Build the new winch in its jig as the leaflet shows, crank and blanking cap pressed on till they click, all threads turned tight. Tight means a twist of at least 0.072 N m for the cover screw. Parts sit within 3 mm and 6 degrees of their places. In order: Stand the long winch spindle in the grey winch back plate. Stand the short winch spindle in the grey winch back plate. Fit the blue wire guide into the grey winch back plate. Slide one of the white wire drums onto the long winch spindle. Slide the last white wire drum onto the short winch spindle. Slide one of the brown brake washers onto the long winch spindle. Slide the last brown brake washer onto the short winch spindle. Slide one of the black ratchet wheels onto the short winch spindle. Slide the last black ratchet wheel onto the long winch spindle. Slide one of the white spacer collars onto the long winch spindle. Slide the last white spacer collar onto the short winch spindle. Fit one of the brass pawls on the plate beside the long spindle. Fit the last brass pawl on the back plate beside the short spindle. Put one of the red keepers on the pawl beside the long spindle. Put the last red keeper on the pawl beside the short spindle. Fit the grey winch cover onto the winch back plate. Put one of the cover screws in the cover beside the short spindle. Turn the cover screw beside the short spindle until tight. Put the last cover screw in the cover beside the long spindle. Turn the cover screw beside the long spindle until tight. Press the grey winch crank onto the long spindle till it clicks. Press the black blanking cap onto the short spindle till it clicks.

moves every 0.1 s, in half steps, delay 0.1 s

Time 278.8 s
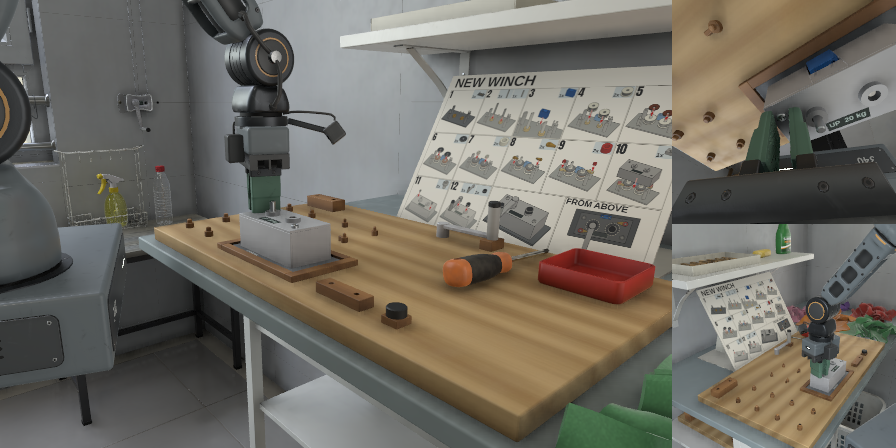C514 R473534421500600500535500406014e426423386

R500498500500500500500
hold
hold
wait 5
R499498504500546500500
R501498510500594500500
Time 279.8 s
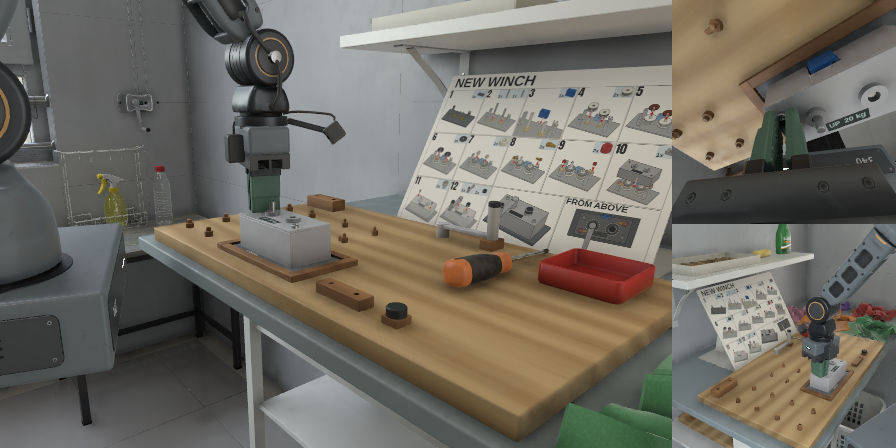C514 R473534421500600500531500405008e426423386

R501498512500610500500
R503498512500612500500
R505498511500610500500
R507498510500610500500
R510498507499612498500
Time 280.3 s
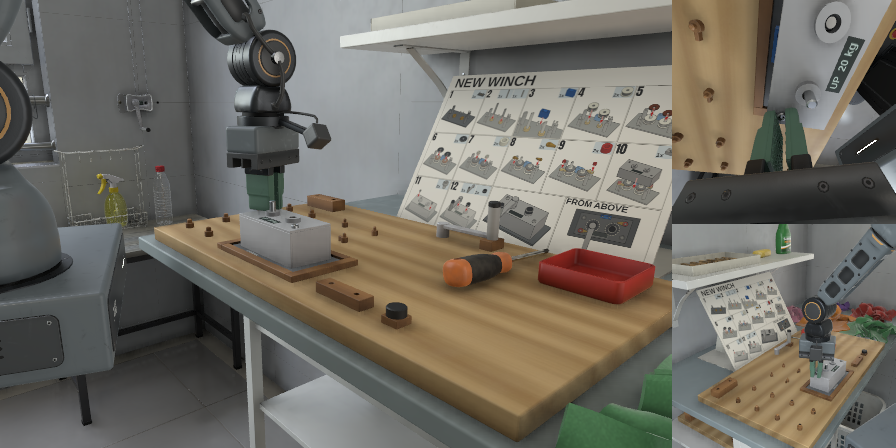C514 R474534424499600500434499425008e428424388

R510498505499610498500
R511498503500610500500
R513498501500612500500
R512498499500612500500
R512498497500612500500
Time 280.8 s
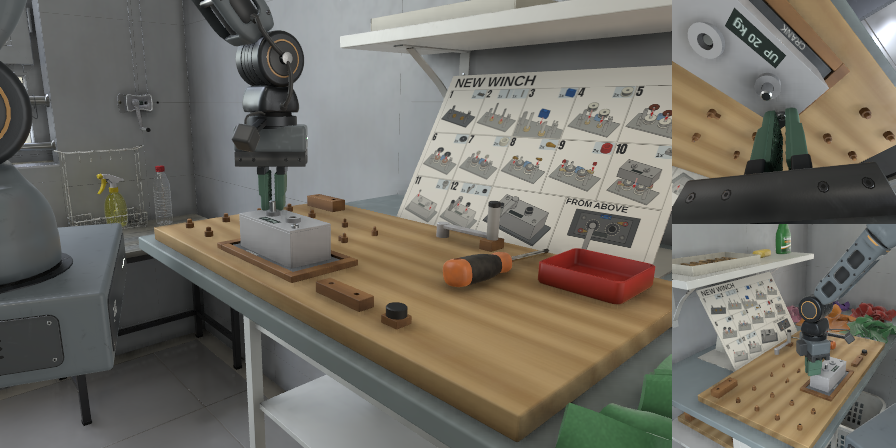C514 R477534425500600500402500520008e429424389

R511498495499610498500
R509498493500610500500
R508498491500612500500
R505498490500610500500
R503498489500610500500
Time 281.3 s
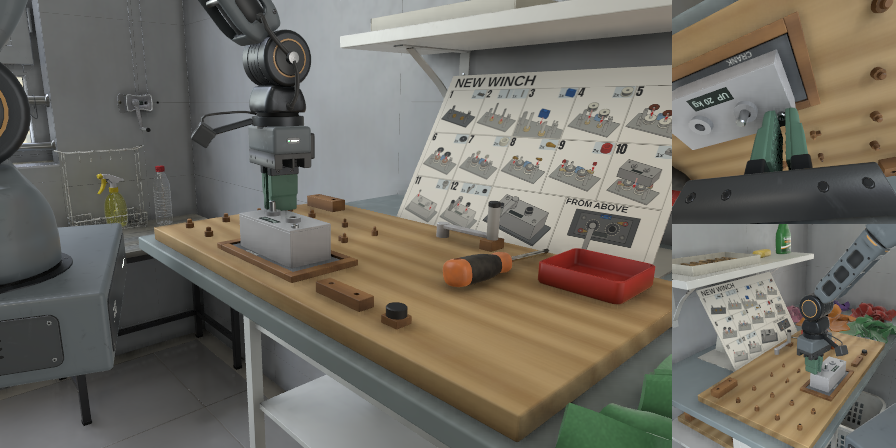C514 R479534423500600500469500595008e430424388

R501498489500604500510
R500498494500566500506
hold
hold
R498500501500492500500
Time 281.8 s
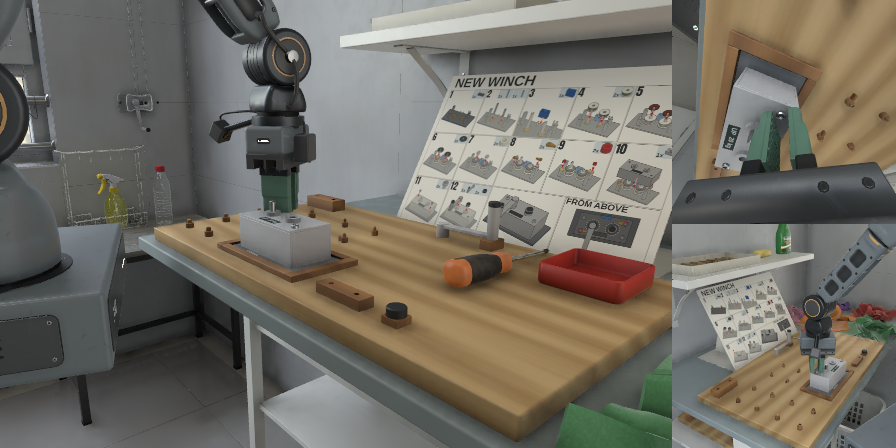C514 R479533421500600500529500596018e430424387

R495500504500452500500
R490500507500408500500
R487500504500388500500
R487500499500392500500
R491500498500432500500
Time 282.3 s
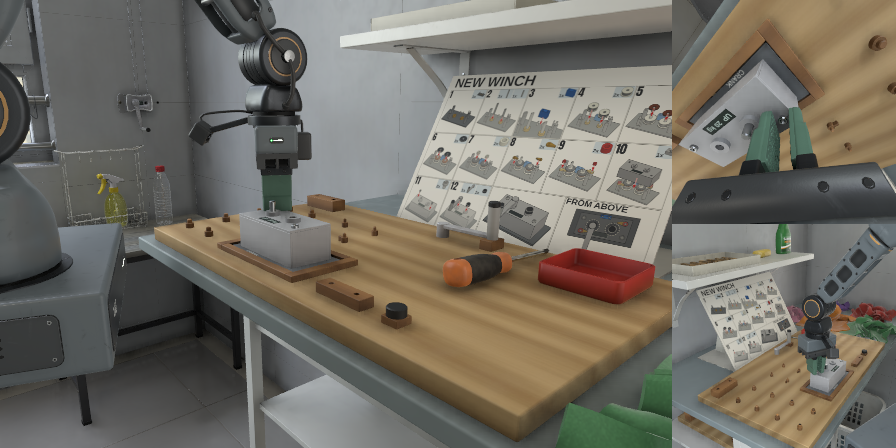C514 R477533422500600500462500593014e428424387

hold
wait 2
R500500500500500500500
R500500500500500500486
hold
hold
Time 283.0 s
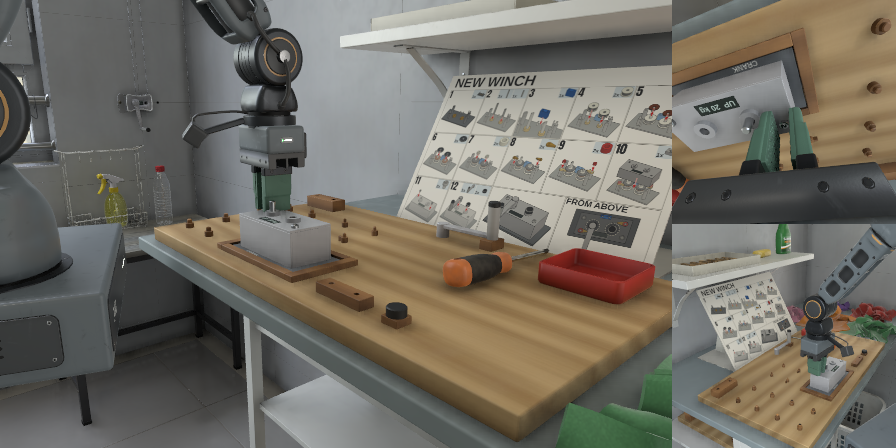C514 R476533422500600500445500583013e428424387

hold
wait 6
R500500500500500500510
R500500500500500500507
hold
hold
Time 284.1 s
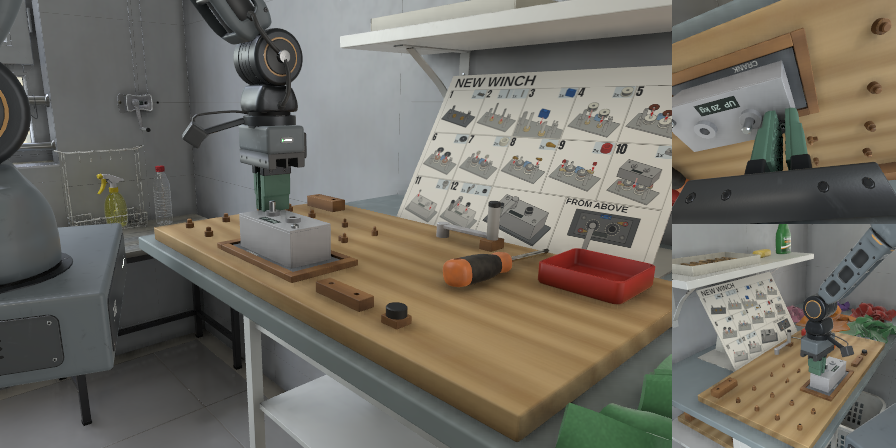C514 R476533422500600500445500583008e428424387

hold
R506500505
R515500510
R514502513500476500500
R505500509500438500500
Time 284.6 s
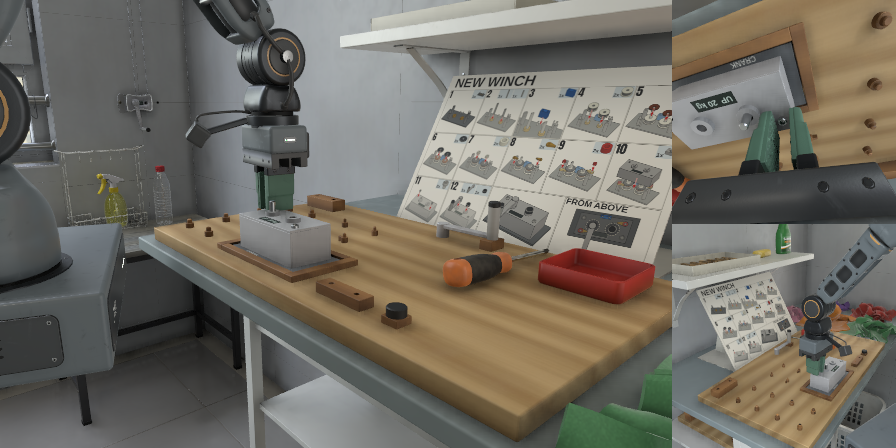C514 R478533423500600500443500582014e430424388

R495500506500416500500
R491500505500410500500
R491500505500408500500
R490500503500406500500
R491500498500408500500
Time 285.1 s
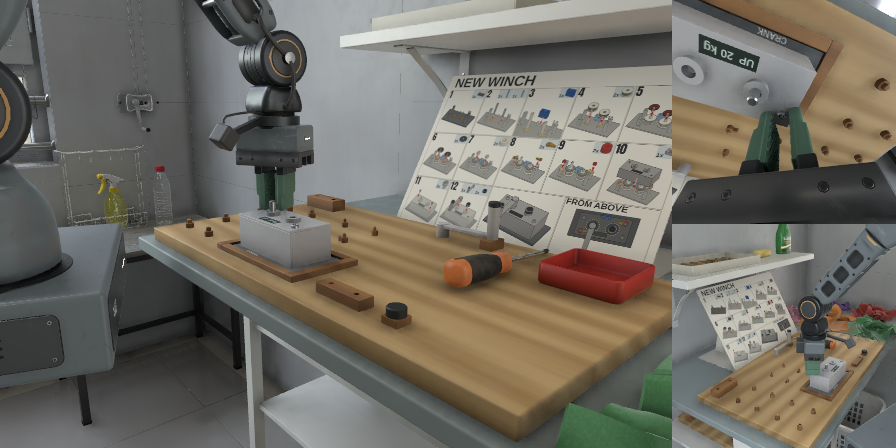C514 R477533425500600500401500516014e429424389

R491500498500410500486
R494498500500432500500
R498500499500470500500
hold
R500500500
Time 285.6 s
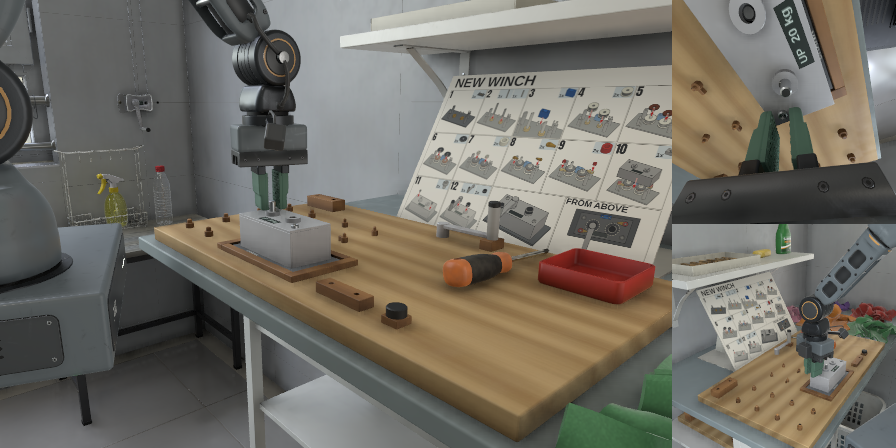C514 R475533424500600500408500460009e428424388

hold
hold
R502500501500526500500
R507500502500566500500
R511500501500592500500
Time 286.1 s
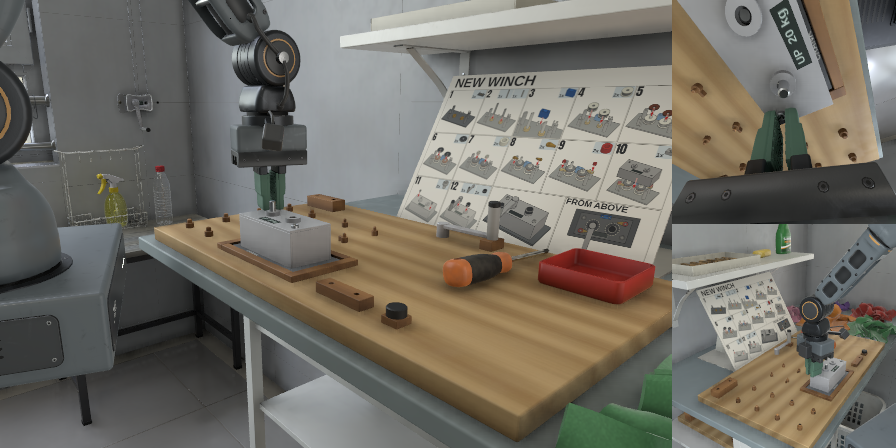C514 R475533425500600500403500474008e428424388

R510500499500600500500
R510500497500602500500
R509500495500600500500
R509500493500598500500
R509500493500600500500
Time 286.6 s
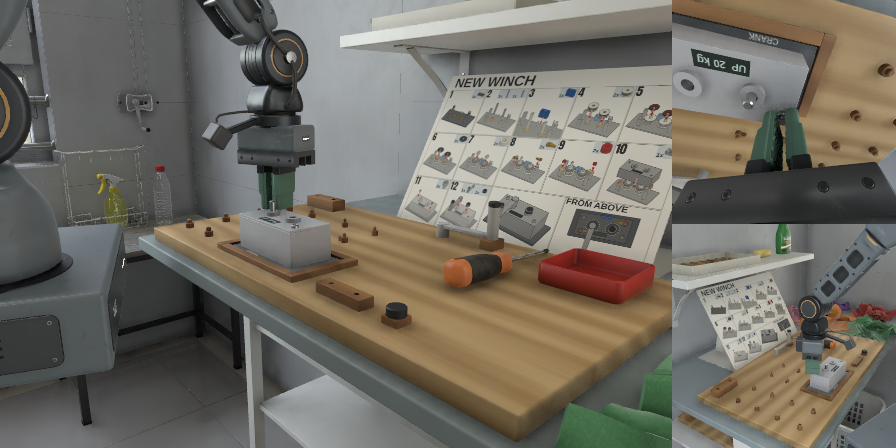C514 R478533424500600500422500562008e430424388

R506500492500600500500
R504500491499600498500
R501500489498600501500
R499500490500600500500
R500500494500576500500
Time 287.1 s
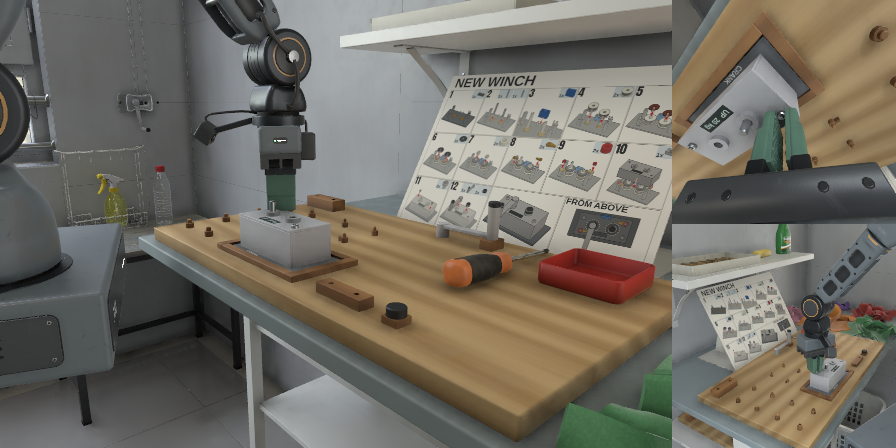C514 R479533422500600500504500600007e430424387

R499500498500534500500
R500500500500508500500
hold
R500500500500500500510
R500500500500500500507
hold
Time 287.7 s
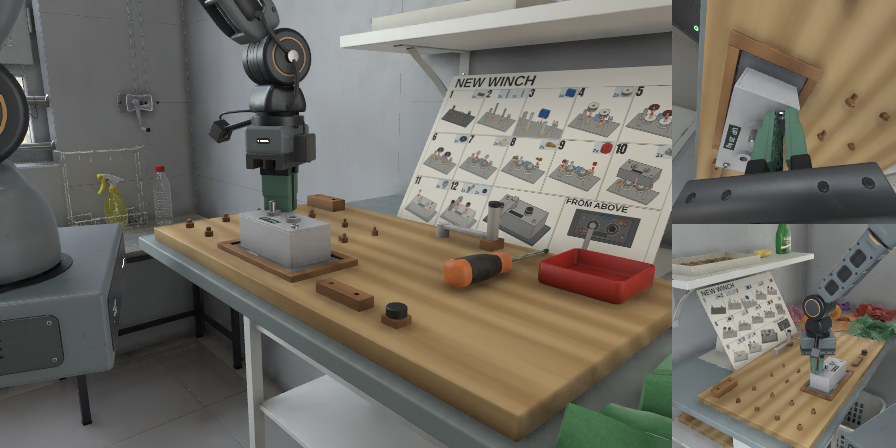C514 R479533421500600500529500596007e429424387

hold
hold
R500496500
R500492500
R500482500
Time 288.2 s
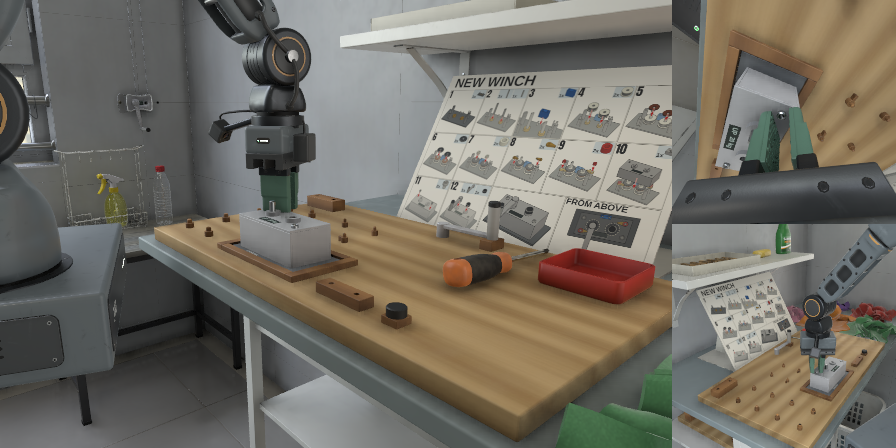C514 R479533421500600500529500596014e429424387

R500472500
R511468503500486500500
R527474507500466500504
R546488510500444500500
R564502513500424500506
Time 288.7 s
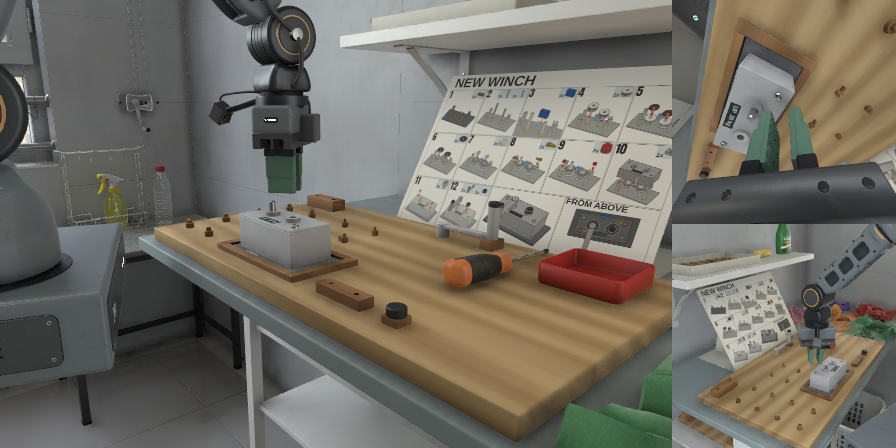C514 R483526422500600500512500599014e429424386

R573512516500412500500
R575516516500408500503
R573516514500408500500
R575516516501406498500
R575514516501406498500
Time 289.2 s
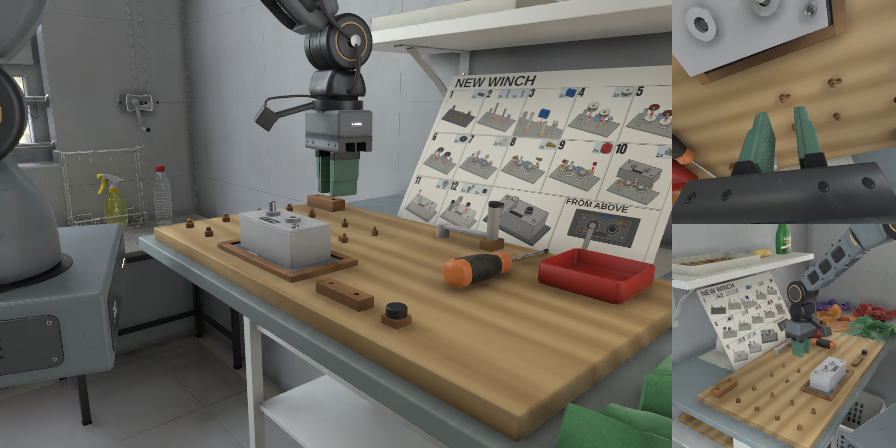C514 R503529426499600500434500575023e445432393

R573514516499408498505
R575516516500408500500
R573516514500410500500
R573514514501408498500
R573514516501408498504
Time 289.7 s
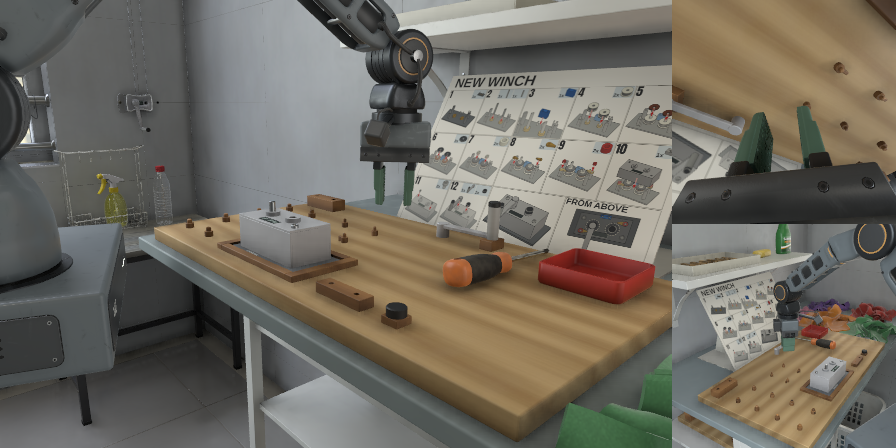C514 R523533430499600500400499498028e459444398

R567516514501416498500
R557518511500428500500
R540516509500450500500
R523514506501472498500
R509508502501488498500
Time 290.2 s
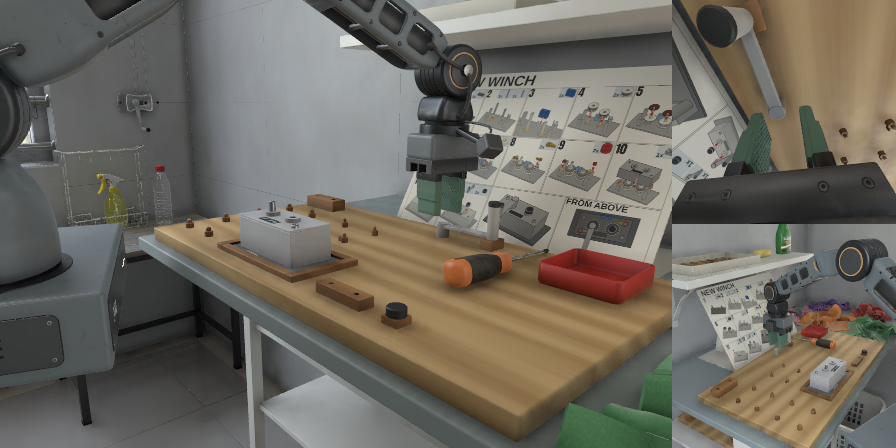C514 R538538434499600500421499439032e468455401

hold
R500502500500500500500
R500500500
hold
R500504500
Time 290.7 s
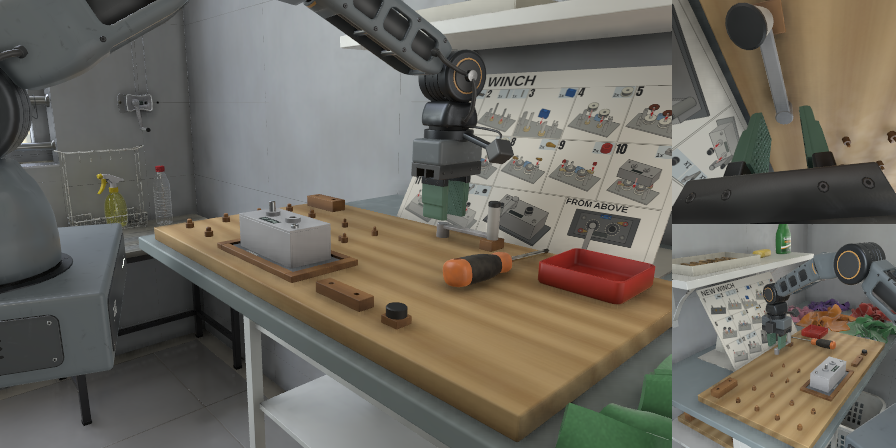C514 R539538434500600500423500436032e468456401

R498512501
R498518501
R498524501
R500522500
R500516500500500500468
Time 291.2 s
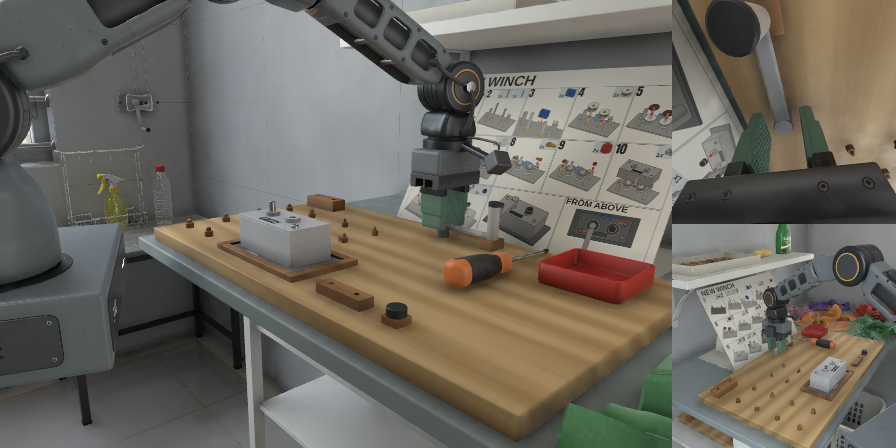C514 R538543434500600500423500436032e469458401

R500508500
hold
hold
hold
hold
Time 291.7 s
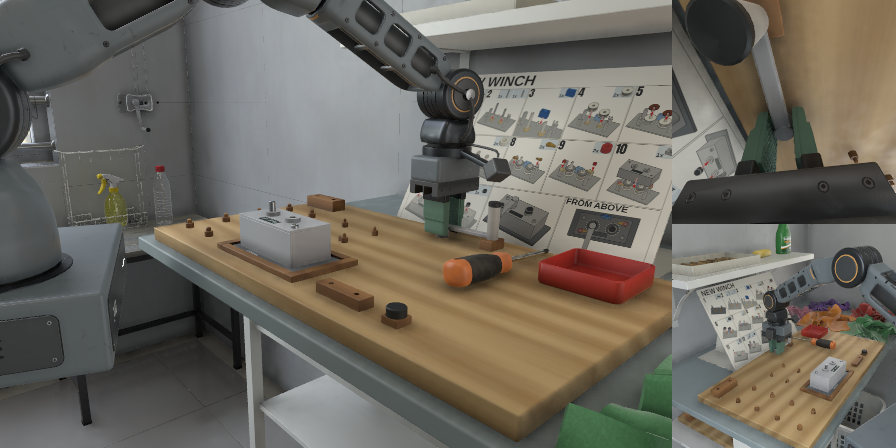C514 R538544434500600500423500436018e470458401

hold
R502490499
R500478500
R489466497500508500500
R473462491500522500500
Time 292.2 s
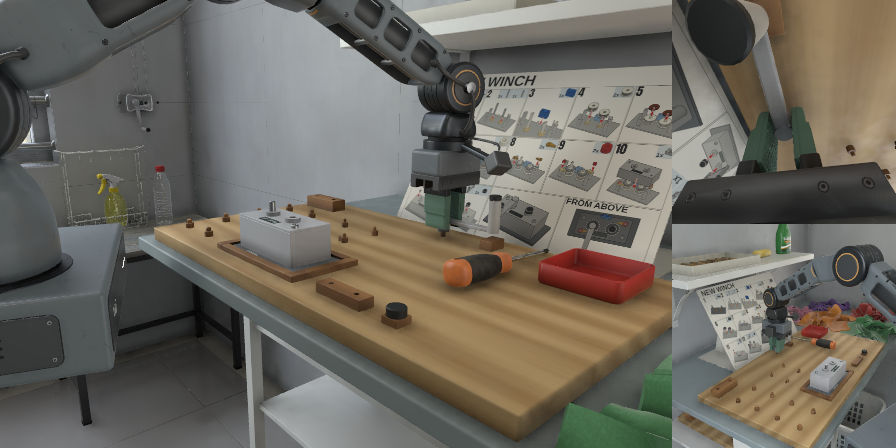C514 R538540434500600500421500438018e468455401

R447464482498540501500
R422470475498556501500
R406472469500568500500
R403474467501572502500
R401476468499574502500
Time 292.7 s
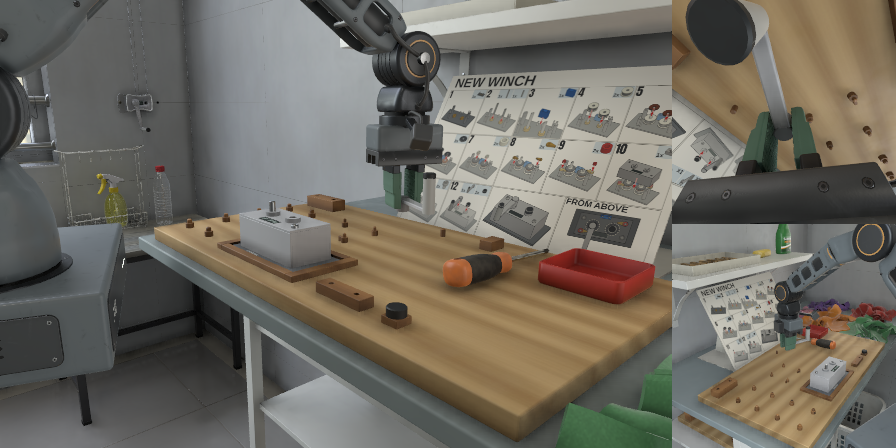C514 R517532427501600501401501487018e453437395

R404476469499574502500
R403476467499574502500
R403476467501572502500
R406478471500568500500
R415480472499562502500
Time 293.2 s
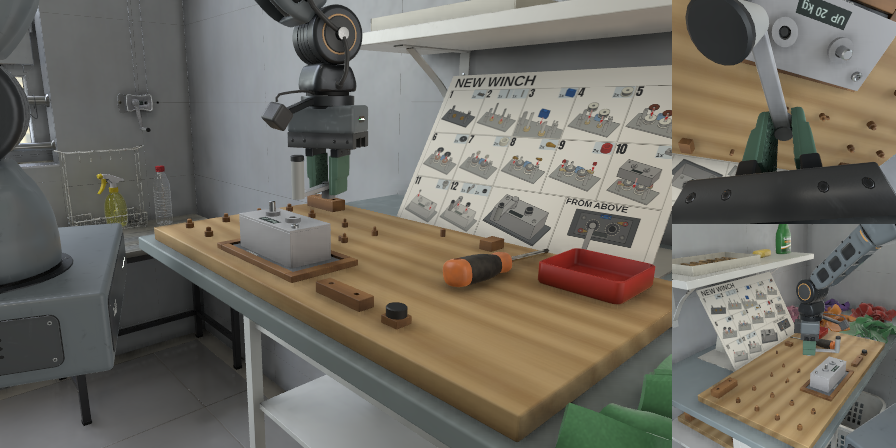C514 R491526418501600500415501552018e432425386

R431486478499552502500
R447492482499542502500
R463500488501528502500
R479508493501514502500
R493510498500506500500
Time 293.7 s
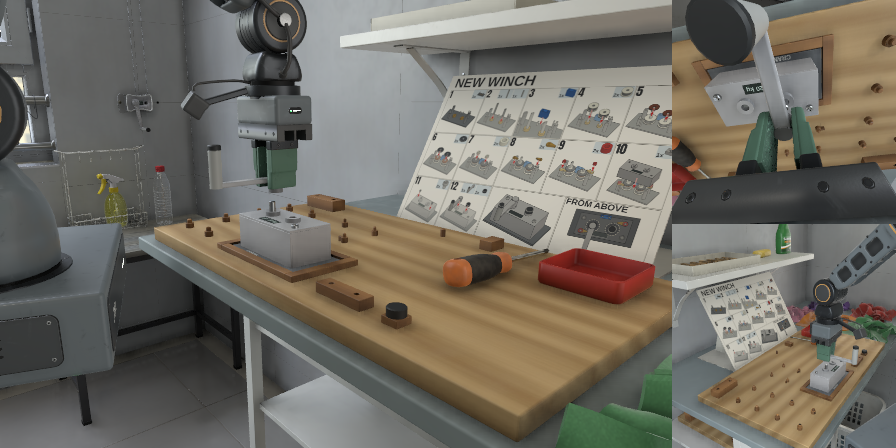C514 R478525414500600500437500577018e421421381

hold
R500500500
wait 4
R500502500
hold
hold
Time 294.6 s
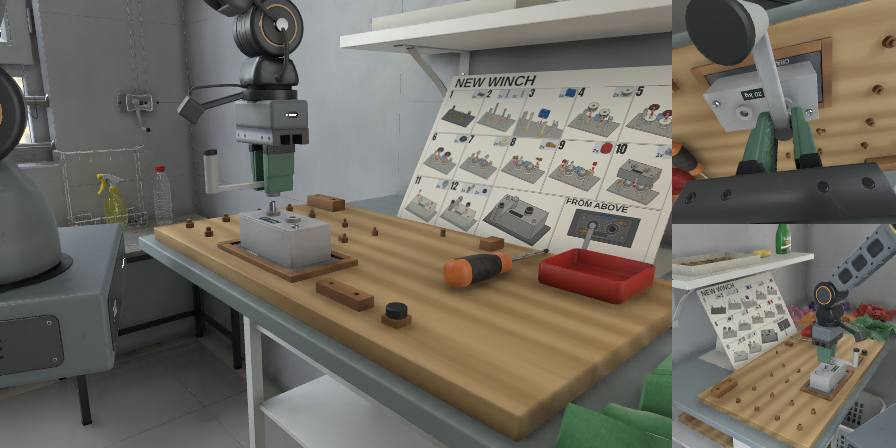C514 R478526414500600500437500578018e422421381

hold
R499500498501502502500
R498502499501502504500
R498504499
R498506501
R500508500
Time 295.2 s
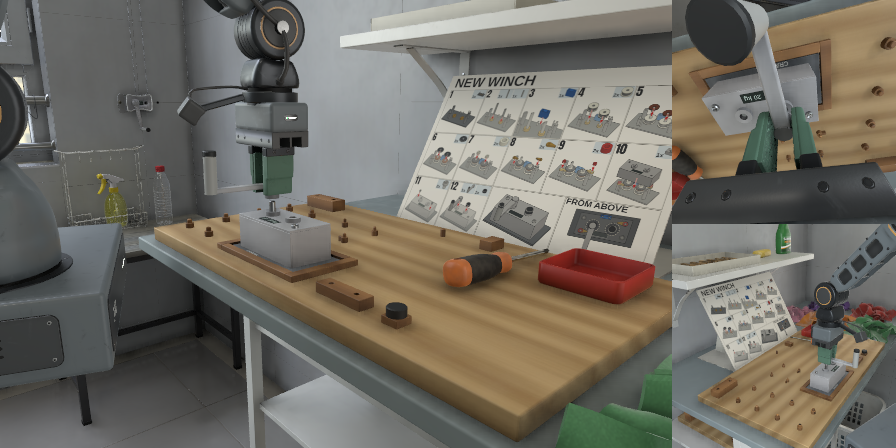C514 R477526414499600501438499579018e423422381

R500508500
R500508500
R500508500
R500508500
R499508498
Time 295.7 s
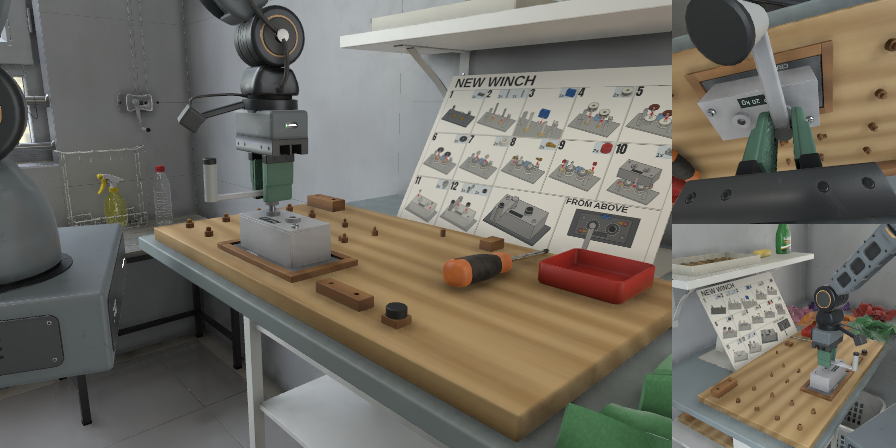C514 R477529414499600501438499579018e424422382

R500508500500502500500
R500508500
R500506500
R499508498
R500512500
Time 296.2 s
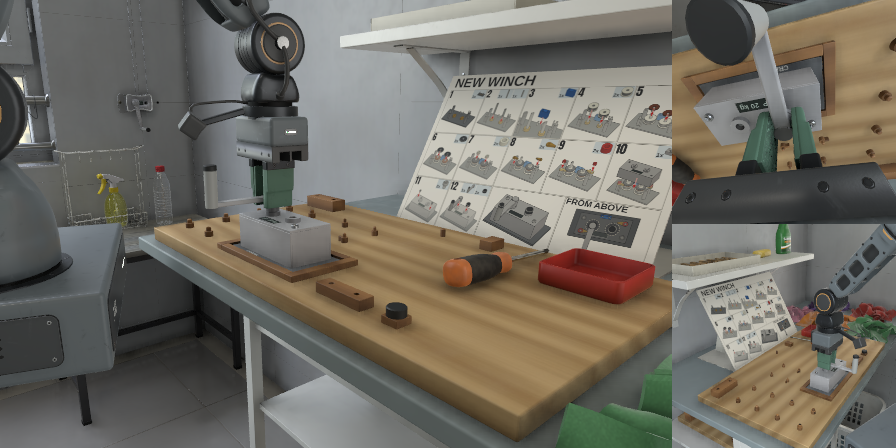C514 R477530414499600501439499579018e425422383

R498514501
R498516501
R500500500
hold
hold
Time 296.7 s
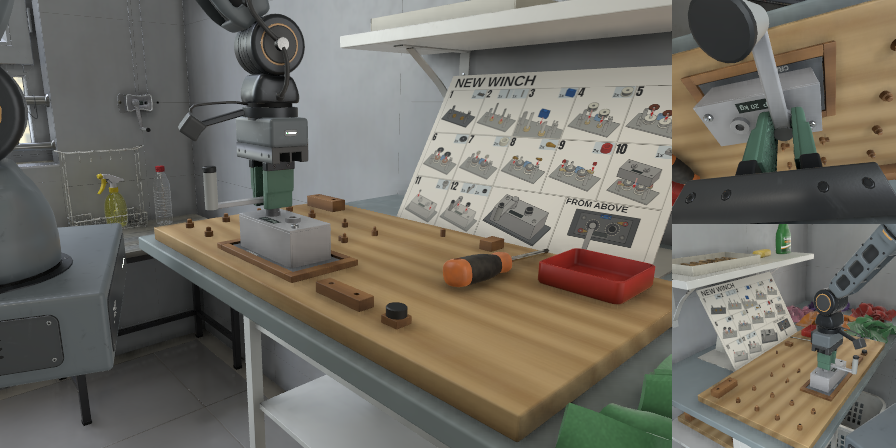C514 R477531414499600501439499579018e425422383

hold
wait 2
R498500499500496500500
R498500499500494500511
hold
R500500500
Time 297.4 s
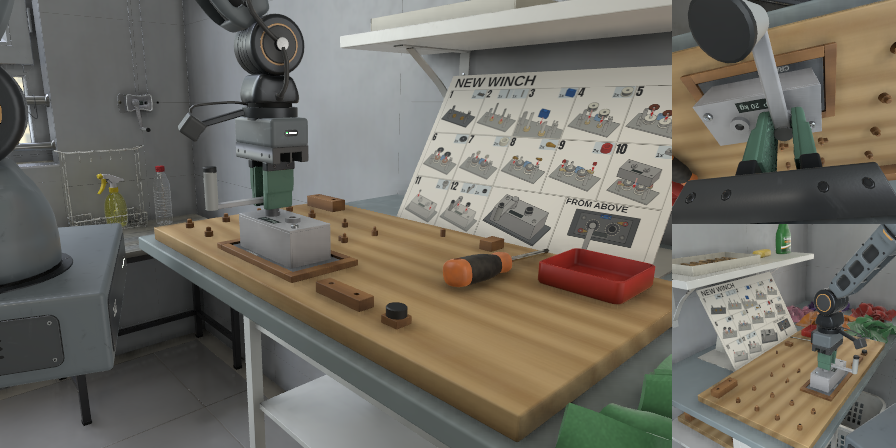C514 R477531414499600501437499577018e425422383

hold
R500498500
R500484500
R501468498
R507464490
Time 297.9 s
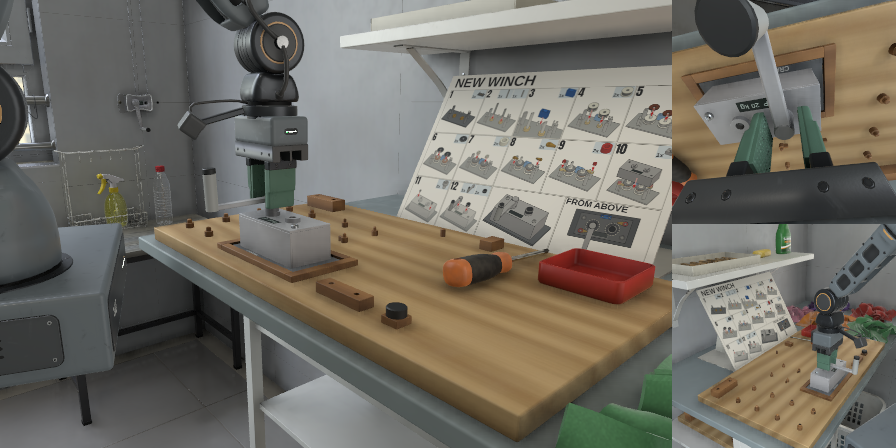C514 R477528414499600501437499577029e423422381

R516472475
R528490454
R540506436500500500503
R547518426
R550522421498500499500
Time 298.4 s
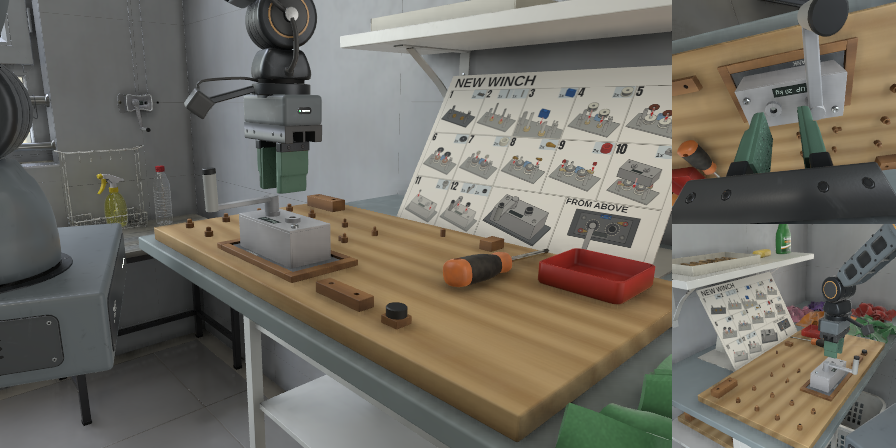C514 R484525402499600501437498577029e425422379

R551524419
R551524417
R551524417
R550524419
R550524419
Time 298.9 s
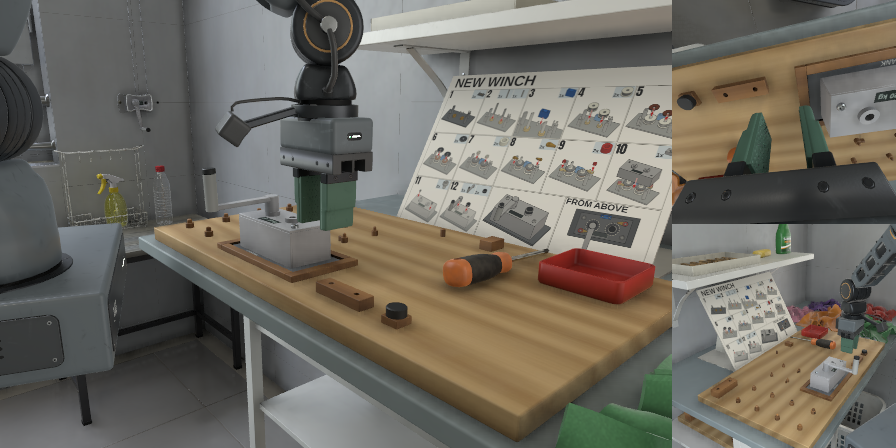C514 R498531380499600501437499577032e437425375

R550524421
R544522429
R537520439
R530518452
R522518462499502498500
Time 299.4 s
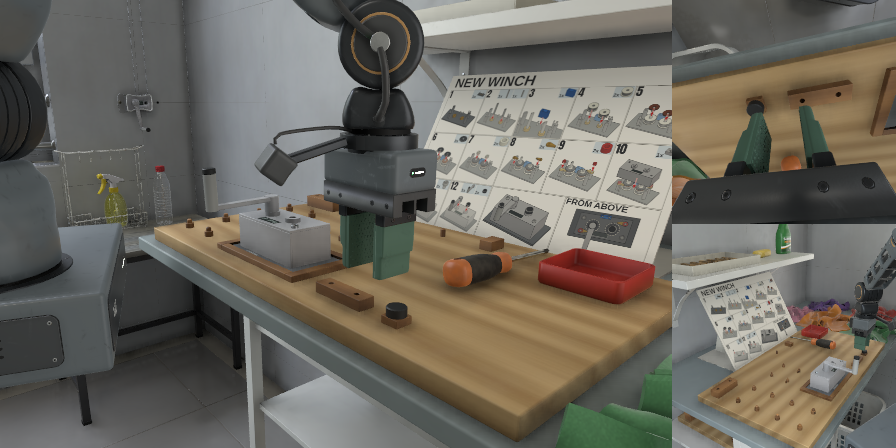C514 R510537361499600500437499577032e449431368

R514516477
R507512490
hold
R500502500
R500500500
